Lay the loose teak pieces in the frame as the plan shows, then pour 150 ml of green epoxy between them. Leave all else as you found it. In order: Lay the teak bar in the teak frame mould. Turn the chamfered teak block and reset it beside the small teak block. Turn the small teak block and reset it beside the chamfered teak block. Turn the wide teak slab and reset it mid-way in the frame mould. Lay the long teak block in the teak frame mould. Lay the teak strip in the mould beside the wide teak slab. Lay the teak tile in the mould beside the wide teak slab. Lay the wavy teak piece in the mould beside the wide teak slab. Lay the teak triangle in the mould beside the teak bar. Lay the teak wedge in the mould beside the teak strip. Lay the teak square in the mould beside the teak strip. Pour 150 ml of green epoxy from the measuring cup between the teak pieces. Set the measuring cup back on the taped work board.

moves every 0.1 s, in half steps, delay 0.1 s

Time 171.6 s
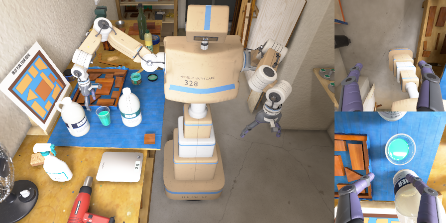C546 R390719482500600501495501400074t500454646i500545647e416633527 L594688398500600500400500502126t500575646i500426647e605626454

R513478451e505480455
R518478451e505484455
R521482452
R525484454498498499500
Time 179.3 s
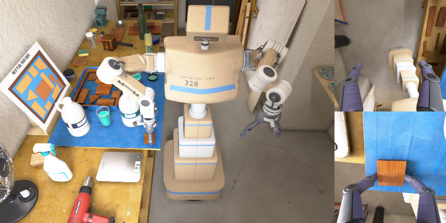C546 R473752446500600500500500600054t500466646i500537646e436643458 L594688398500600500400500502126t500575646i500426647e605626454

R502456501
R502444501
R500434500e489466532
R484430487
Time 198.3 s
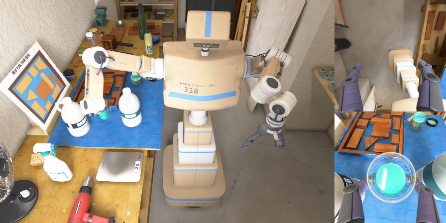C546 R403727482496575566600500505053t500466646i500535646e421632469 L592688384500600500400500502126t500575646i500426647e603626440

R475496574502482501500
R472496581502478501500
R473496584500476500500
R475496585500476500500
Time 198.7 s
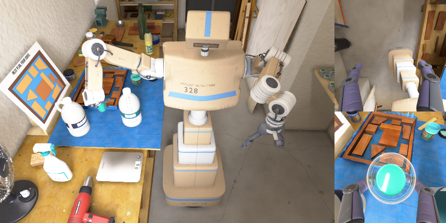C546 R396727498487575565598500520053t500466646i500535646e418629481 L592688384500600500400500502126t500575646i500426647e603626440

R473496584502478501500
R470496585501478503500
R470496585499476502500
R472496586500476500500
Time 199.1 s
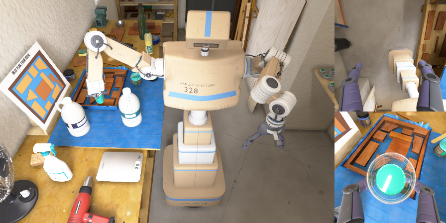C546 R390727516476575562593500536053t500466646i500535646e418626493 L592688384500600500400500502126t500575646i500426647e603626440

R472494586502476501500
R473494584501478503500
R471494583499478502500
R471496583500476500500
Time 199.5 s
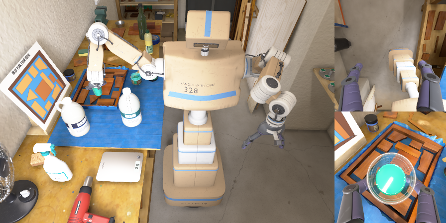C546 R383727533466575557586500551053t500466646i500535646e421623505 L592688384500600500400500502126t500575646i500426647e603626440

R469494587500476500500
R474494580501480503500
R481494563501484503500
R487494544499488502500
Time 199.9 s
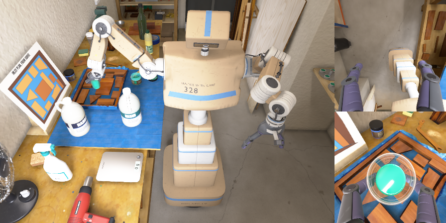C546 R377727549458574552577500563053t500466646i500535646e425623518 L592688384500600500400500502126t500575646i500426647e603626440

R492496525500494500500
R497496512500496500500
R501496503
hold
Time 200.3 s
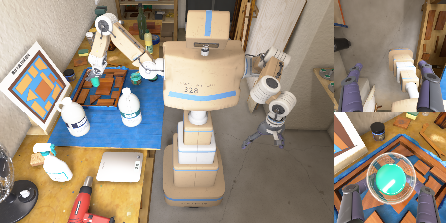C546 R376727553456575550575500566053t500466646i500535646e427622522 L592688384500600500400500502126t500575646i500426647e603626440

hold
hold
hold
R501496509507498494500
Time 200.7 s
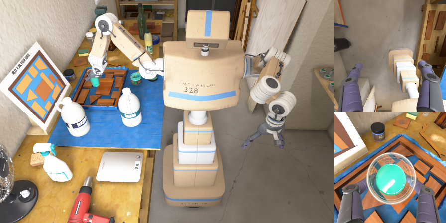C546 R376727553456575550575500566053t500466646i500535646e427622522 L592688384500600500400500502126t500575646i500426647e603626440

R500494515514494486500
R502496516520490478500
R505496515525488476500
R506500511528488474500
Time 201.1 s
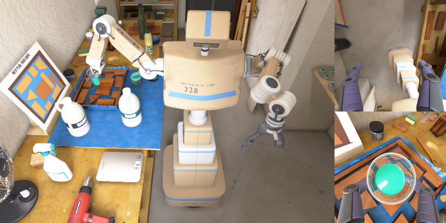C546 R376727556463573558569480569052t500466646i500535646e423624516 L592688384500600500400500502126t500575646i500426647e603626440

R504502510528488474500
R504502512527488476500
R504504512529486477500
R503506510529488477500
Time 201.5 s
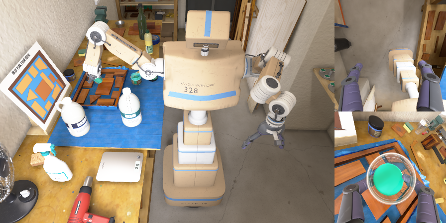C546 R377728558470566569557454569052t500466646i500535646e416630508 L592688384500600500400500502126t500575646i500426647e603626440

R501508509530488478500
R499510508530486478500
R499510508530486478500t500510498i500485497
R499508508532488480500
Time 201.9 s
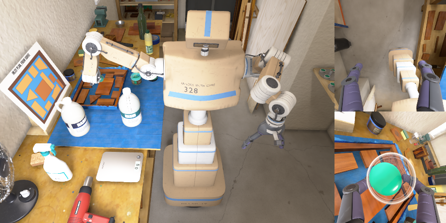C546 R376731559473555579541432561052t500465646i500534646e409640501 L592688384500600500400500502126t500575646i500426647e603626440

R499506508531488482500
R501504509523490486500
R501502509514494493500
R501498509508498497500
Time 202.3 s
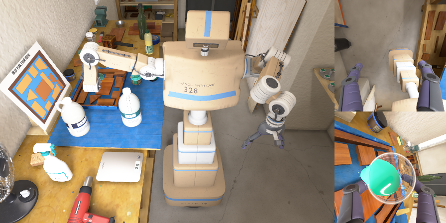C546 R376732561473543586529418550052t500465646i500534646e405649498 L592688384500600500400500502126t500575646i500426647e603626440

R501498507505498498500
R503498508
R501498507503498499500
R501498507503498499500
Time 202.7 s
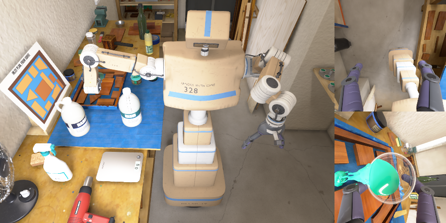C546 R376732562472541587527416548052t500465646i500534646e405651497 L592688384500600500400500502126t500575646i500426647e603626440

R501498507503498497500
R503496510
R503496508504500500500
R501498507504498500500
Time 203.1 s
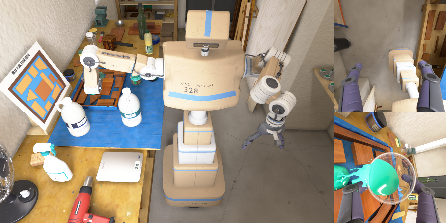C546 R376732564472539588525415546052t500465646i500534646e404652497 L592688384500600500400500502126t500575646i500426647e603626440

R501498507503498499500
R501498507503498499500
R501498507503500497500
R501498507503500497500
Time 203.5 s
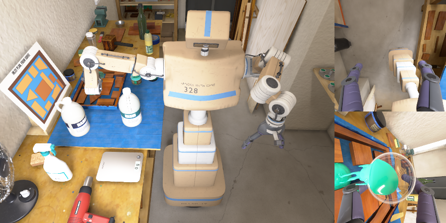C546 R375732565472537588524413544052t500465646i500534646e404654497 L592688384500600500400500502126t500575646i500426647e603626440

R502498505503498499500
R502498505503498499500
R503498508503498499500
R503498508503500499500
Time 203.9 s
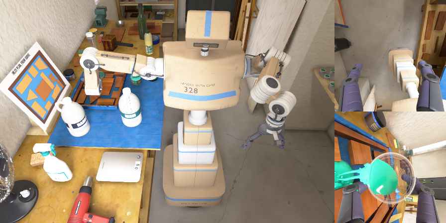C546 R375733566471536589522412542052t500465646i500534646e403655497 L592688384500600500400500502126t500575646i500426647e603626440

R501498507503500499500
R500496504503498499500
R502496505503498499500
R504496506503498499500
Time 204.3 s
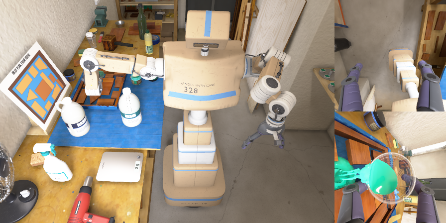C546 R375733566471534589521411541052t500465646i500534646e403657497 L592688384500600500400500502126t500575646i500426647e603626440

R501496507503500499500
R501496507503500499500
R501494507503498499500
R502494505503498499500
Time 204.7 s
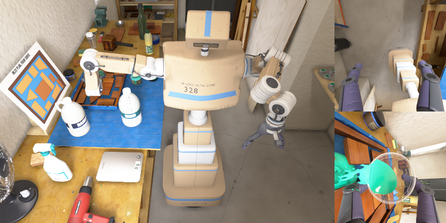C546 R375732568471533590520410539052t500465646i500534646e403657497 L592688384500600500400500502126t500575646i500426647e603626440

R502494505503500499500
R501496507503500499500
R501496507503498499500
R502496505503498499500
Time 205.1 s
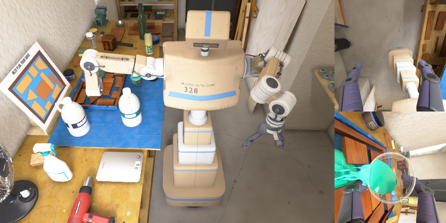C546 R375732568470531590519409537052t500465646i500534646e403658497 L592688384500600500400500502126t500575646i500426647e603626440

R502494505503500499500
R502496505503500499500
R501496507503498499500
R501496507503498499500
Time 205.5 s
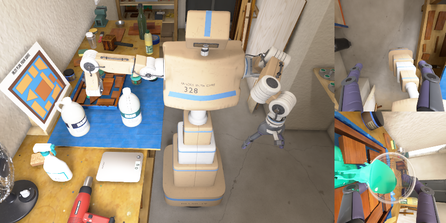C546 R375732569470530591517408536052t500465646i500534646e403659497 L592688384500600500400500502126t500575646i500426647e603626440

R504496506503500499500
R502496505503500499500
R502496505503498499500
R501496507503498499500
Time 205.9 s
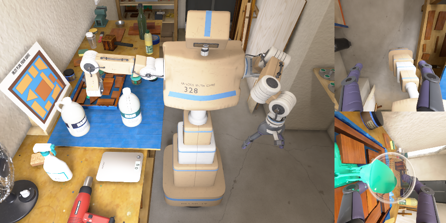C546 R375732570469528591516407534052t500465646i500534646e402660497 L592688384500600500400500502126t500575646i500426647e603626440

R501494507503498499500
R502494505503500499500
R502496505503500499500
R502496505503498499500
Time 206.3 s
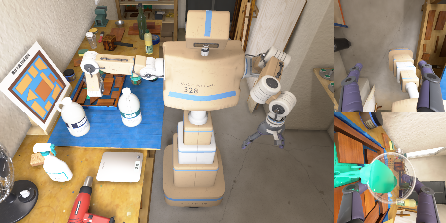C546 R375731571469527591515407532052t500465646i500534646e402661497 L592688384500600500400500502126t500575646i500426647e603626440

R501496507503498499500
R501496507503500499500
R502496505503500499500
R502496505503498499500
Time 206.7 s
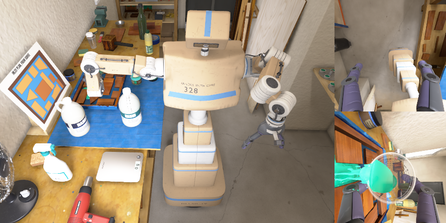C546 R375731572469525592514406530052t500465646i500534646e402662497 L592688384500600500400500502126t500575646i500426647e603626440

R502496505503498499500
R501494507503500499500
R501494507503500499500
R502496505503498499500
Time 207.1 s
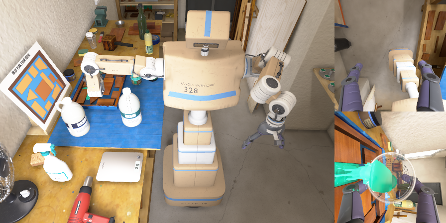C546 R375731573468523592513405529052t500465646i500534646e402663497 L592688384500600500400500502126t500575646i500426647e603626440

R502496505503498499500
hold
hold
hold
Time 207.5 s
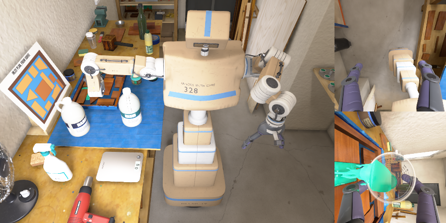C546 R375730573468522592512405527052t500465646i500534646e402663498 L592688384500600500400500502126t500575646i500426647e603626440

hold
hold
R502498501
hold
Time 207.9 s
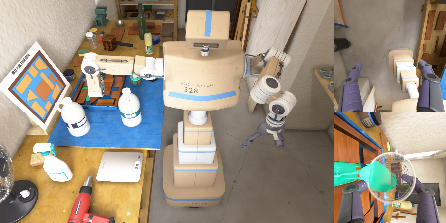C546 R375730573468522592512405527052t500465646i500534646e402663498 L592688384500600500400500502126t500575646i500426647e603626440

hold
hold
hold
hold
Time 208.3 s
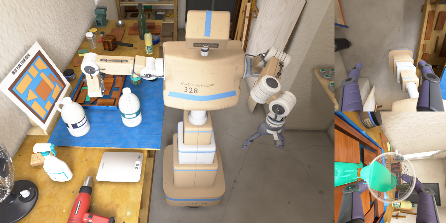C546 R375730573468522592512405527052t500465646i500534646e402663498 L592688384500600500400500502126t500575646i500426647e603626440

R503496510505498498500
R500494515510496496500
R500494515510496497500
R501494509
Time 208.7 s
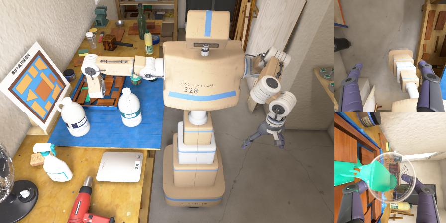C546 R374730575466518592509403523052t500465646i500534646e402666498 L592688384500600500400500502126t500575646i500426647e603626440

R503494508503500499500
R501494507505498498500
R501496507
R501496507503498499500
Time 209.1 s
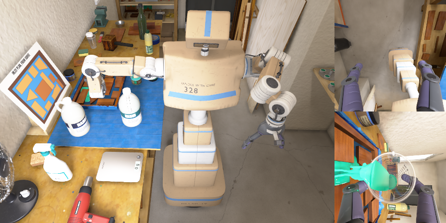C546 R374729576466516593508402520052t500465646i500534646e402667498 L592688384500600500400500502126t500575646i500426647e603626440

R501496507503498499500
R501496507504498500500
R501496507504500500500
R501496507503500497500
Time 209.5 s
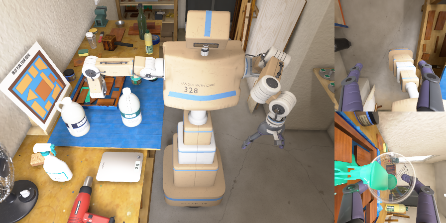C546 R374729577465514593507402517052t500465646i500534646e401669498 L592688384500600500400500502126t500575646i500426647e603626440

hold
hold
R504496501
hold
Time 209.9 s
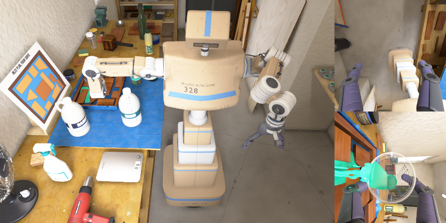C546 R374729578465514593506402517052t500465646i500534646e401669499 L592688384500600500400500502126t500575646i500426647e603626440

hold
hold
hold
hold
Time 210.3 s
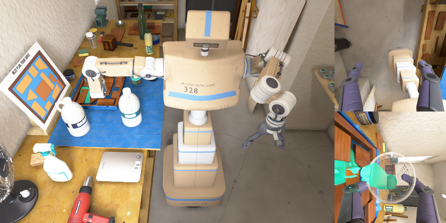C546 R374729577465514593506402517052t500465646i500534646e401669498 L592688384500600500400500502126t500575646i500426647e603626440

hold
hold
hold
hold
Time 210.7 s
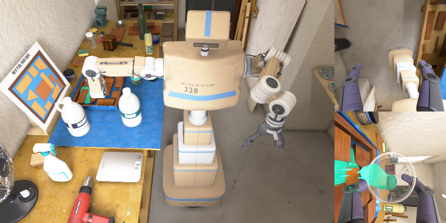C546 R374729577465514593506402517052t500465646i500534646e401669498 L592688384500600500400500502126t500575646i500426647e603626440

hold
hold
hold
R503498503499500502500
